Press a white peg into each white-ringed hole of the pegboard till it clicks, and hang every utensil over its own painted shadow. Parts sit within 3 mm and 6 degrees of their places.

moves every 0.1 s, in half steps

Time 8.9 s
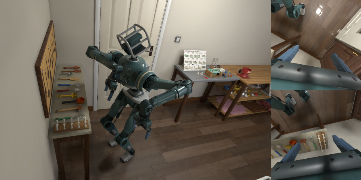C533 R474675491475597492533500405110e435621549 L537697431501600499565499424110e599625471

R500536498e500538500 L500538500e500536500
R500548498e498546498 L500548500e500544498
R500552500e498546498 L500552500e500546498
R500550500e498544500 L500550500e500544498
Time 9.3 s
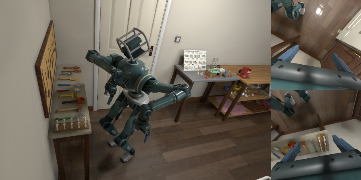C533 R474685491475597492533500405110e435630549 L537707431501600499565499424110e599634471

R500544500e498544500 L500546500e500542500
R500542500e500542500 L500542500e500542500
R500540500e500542500 L500540500e500542500
R500540500e500540502 L500538500e500542502
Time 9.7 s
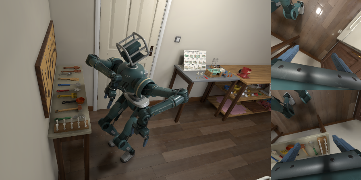C533 R474694491475597492533500405110e435639549 L537716431501600499565499424110e599643470

R500542500e500544500 L500542500e500544500
R500544500e498544500 L500542500e500544500
R500542500e500542500 L500542500e500542500
R500536500e500538502 L500536500e500540502
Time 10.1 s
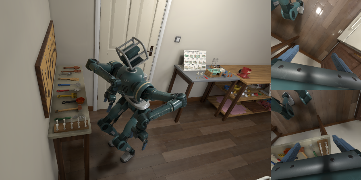C533 R474703491475597492533500405110e435648549 L537725431501600499565499424110e599652470

R500524500e501530504 L500524500e501532504
hold
hold
L500500500
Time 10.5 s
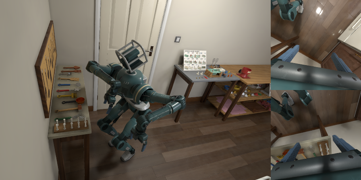C533 R474706491475597492533500405110e435652549 L537728431501600499565499424110e599656471

hold
hold
R496490499500500500460
R489480496500500500460
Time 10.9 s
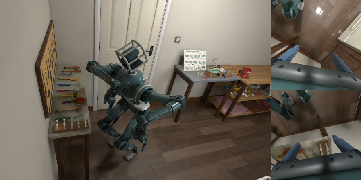C533 R474705491475597492533500405110e435651549 L537728431501600499565499424110e599656471

R469482490500498500460
R449496482500498500460
R423510473500498500460
R409516466500498498460
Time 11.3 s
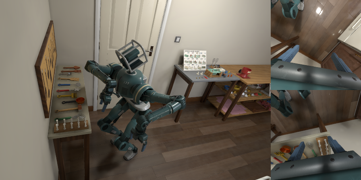C533 R464704487475597491534500406073e431653551 L537728431501600499565499424110e599656471

R398504464500500498460
R399492466500502500464
R414490471e489504508
R434500477
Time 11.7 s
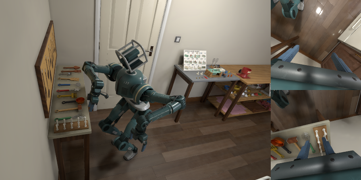C533 R444704481476597492533500406037e426656553 L537728431501600499565499424110e599656471

R460512486
R480520494500502500500
R493516497
hold
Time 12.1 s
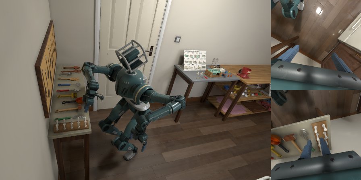C533 R438706479476597492533500405028e425658553 L537728431501600499565499424110e599656471

hold
hold
hold
R498516498
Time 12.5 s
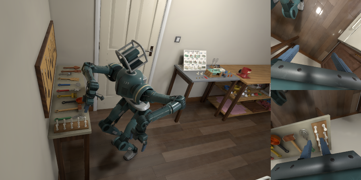C533 R438706479476597492533500405028e425658553 L537728431501600499565499424110e599656471

R495536497
R491560496
R491576494
R493578495498500500500e491532494
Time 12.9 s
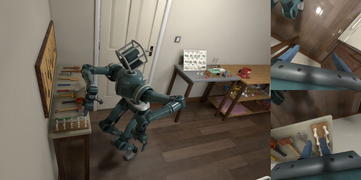C533 R436718478476597492533500405028e423664552 L537728431501600499565499424110e599656471

R495570497
R498554498
R500542500
R500522500
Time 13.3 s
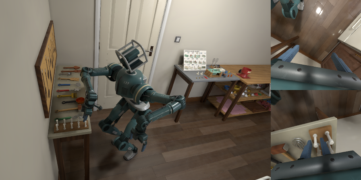C533 R436730477476597491533500405028e422669551 L537728431501600499565499424110e599656471

R500508500
hold
hold
R500500500500500500472
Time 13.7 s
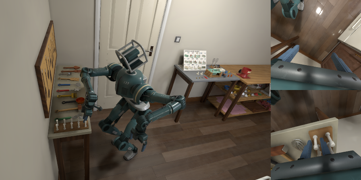C533 R436731477476597491533500405028e422670551 L537728431501600499565499424110e599656471

hold
hold
hold
hold
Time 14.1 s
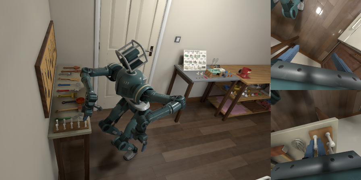C533 R436731477476597491533500405012e422670551 L537728431501600499565499424110e599656471

hold
hold
hold
R500488500
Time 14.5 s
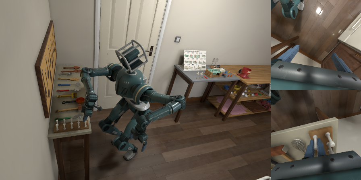C533 R436731477476597491533500405011e422670551 L537728431501600499565499424110e599656471

R500476500
R498464502500500502500
R494458509
R482450530499500504500
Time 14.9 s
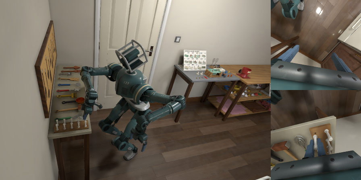C533 R436725478475596491533500405011e422667552 L537728431501600499565499424110e599656471

R468446554498498509500e466456554
R453444577495498513500e455450577
R442448592494498518500e450452594
R436456601494496522500
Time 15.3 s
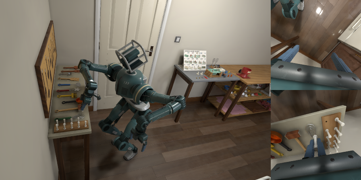C533 R426713493466593487534499406011e413657568 L537728431501600499565499424110e599656471

R434460606494496522500
R435464608492498522500
R435464608492498522500e470484621
R435466608492498522500e479490625
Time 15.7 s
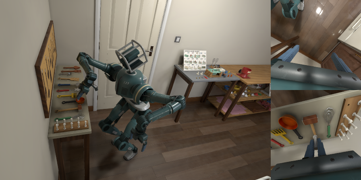C533 R413705515452586480537499407011e404653592 L537728431501600499565499424110e599656471

R434464606492498522500e486500628
R434464606492498522500e494510634
R434462606492498522500
R437460607492498522500
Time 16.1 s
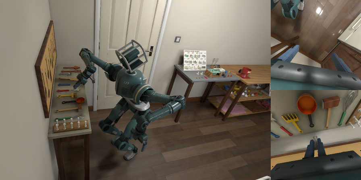C533 R399697537440576474539499408011e403655620 L537728431501600499565499424110e599656471

R437460607492498522500
R436458605492500522500
R438458605490500522500
R440456605490500522500
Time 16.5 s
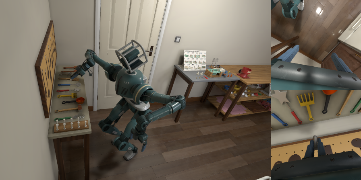C533 R386688559429563469540499408011e409669648 L537728431501600499565499424110e599656471

R441454607491500524500
R440452605491500524500
R443454606490500522500
R443454606490500522500e568590551
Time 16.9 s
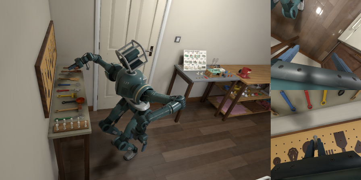C533 R374678582420548464541500409011e423688667 L537728431501600499565499424110e599656471

R445452608490502522500e561588536
R447452607490502522500
R447452609490502522500
R450450611491502524500
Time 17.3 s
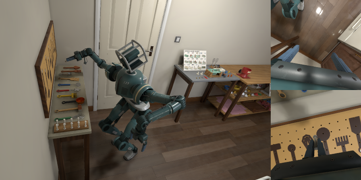C533 R363669605413532462540500408011e435703673 L537728431501600499565499424110e599656471

R452450610491502524500e531546504
R454450612491502524500e522540497
R454452612491502524500e513530495
R456452613489504525500e507522494
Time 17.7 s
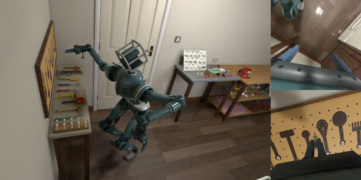C533 R354659625409517461539500408011e440711673 L537728431501600499565499424110e599656471

R458452613489504525500e499512494
R459450615491504524500e491502494
R459452615491504524500e482494494
R456452613491504524500e486480501
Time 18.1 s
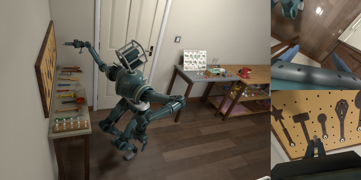C533 R344648652407496463537500407011e438712672 L537728431501600499565499424110e599656471

R454452612491506524500
R451454606492506522500
R447458597492504520500e464450495
R444466573495504515500e466444495
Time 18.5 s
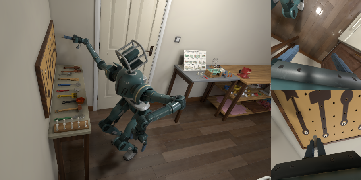C533 R336640673408480466535500406011e433704672 L537728431501600499565499424110e599656471

R446478544498504509500
R454488514499502504500
R463496498
R478498494
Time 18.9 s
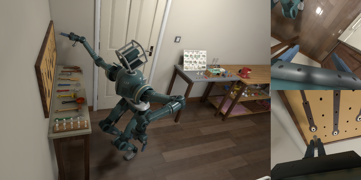C533 R324636681409474468533500406011e427696670 L537728431501600499565499424110e599656471

hold
hold
hold
R489502496
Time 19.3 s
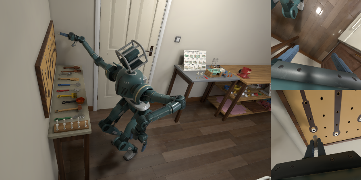C533 R323636680409474468533500406011e427695670 L537728431501600499565499424110e599656471

R478502494502500498500
R472502492
R474500491502500498500
R476502495
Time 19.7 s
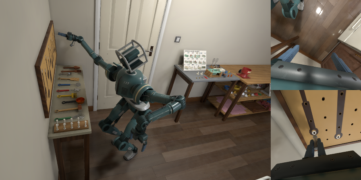C533 R318636679409476468533500406011e425691668 L537728431501600499565499424110e599656471

R481500496
R485500497
R489498496
R491500496
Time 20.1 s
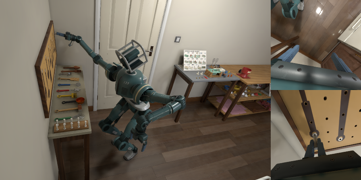C533 R315636678408476468533501406011e423688667 L537728431501600499565499424110e599656471

R491500496
hold
hold
hold
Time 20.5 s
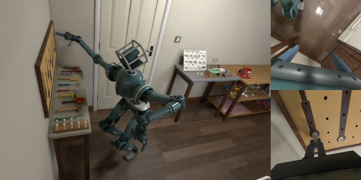C533 R315636678408476468533500406011e423687667 L537728431501600499565499424110e599656471

R487502495
R478504490
R471504488
R467504487
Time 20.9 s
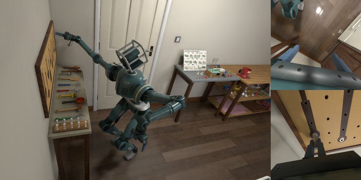C533 R313636678409475468533500406011e422686666 L538728431500600499565499424110e599656471

R464504485
R464506485
R471506488
R478506490
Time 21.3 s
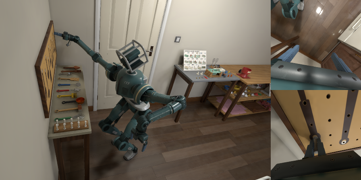C533 R310636677409475467534500406011e420682664 L538728431500600499565499424110e599656471

R491502494
R504500499
R506500499
hold
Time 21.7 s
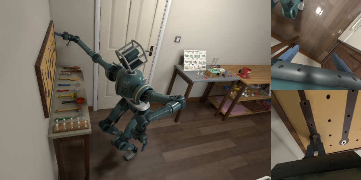C533 R310636677408476468533501405011e421684665 L537728431501600499565499424110e599656471

hold
R501500496500498500517
R499500496
hold
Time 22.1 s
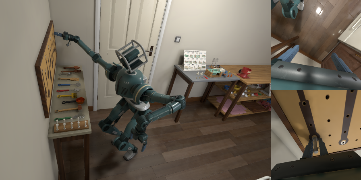C533 R310636676409476468533501406024e421684665 L537728431501600499565499424110e599656471

R498500500
hold
hold
hold
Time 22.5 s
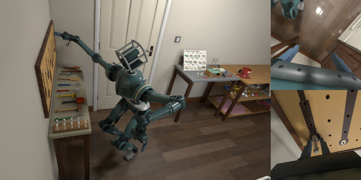C533 R310636676409476468533501406028e421683665 L537728431501600499565499424110e599656471

hold
R511510504
R524522507
R537536513
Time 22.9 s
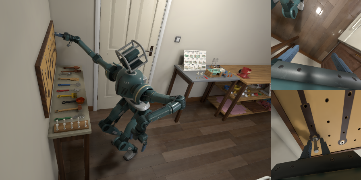C533 R312637677409476468533501406028e423687667 L537728431501600499565499424110e599656471

R547544509e537572521
R551546489501498496500e541574518
R553546462502496491500
R557544429505494487500
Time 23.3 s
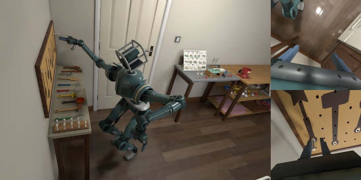C533 R323647675408479467534500406028e431702671 L537728431501600499565499424110e599656471

R559544404508492482500
R558540388510490478500
R554540380511490475500e540510516
R554538378511490475500e527502511
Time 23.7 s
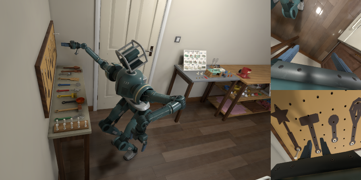C533 R335656653408494461539501408028e443708676 L537728431501600499565499424110e599656471

R552536379511490475500e516494509
R553536381511490475500e510490508
R552536379511490475500e497480505
R553534381512492477500e488478501
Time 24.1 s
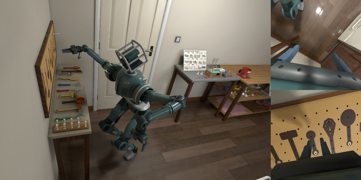C533 R344662631411511456544501410028e445706677 L537728431501600499565499424110e599656471

R555534382512492477500e479474498
R555536384512494477500e468468492
R555538384512494477500
R558536386512496479500
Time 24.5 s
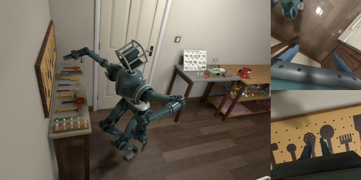C533 R357670603417531454549500413028e439699676 L537728431501600499565499424110e599656471

R558538388512496479500
R558538388512496479500
R560538389512498477500
R562538389512500477500
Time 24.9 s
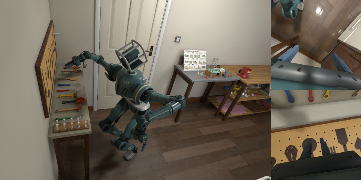C533 R368677583423545455551500414028e425688669 L537728431501600499565499424110e599656471

R563536391512500479500
R561536391512500479500e420430402
R563536393512502479500e427428389
R563534393512502479500e439428376
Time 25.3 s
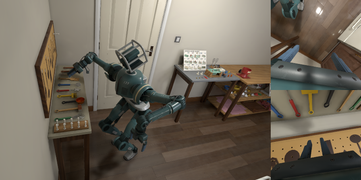C533 R383686557431561461550500413028e409673649 L537728431501600499565499424110e599656471

R565536392512502479500
R567534392512504479500
R567532392512504479500
R567530392510504480500e492462355
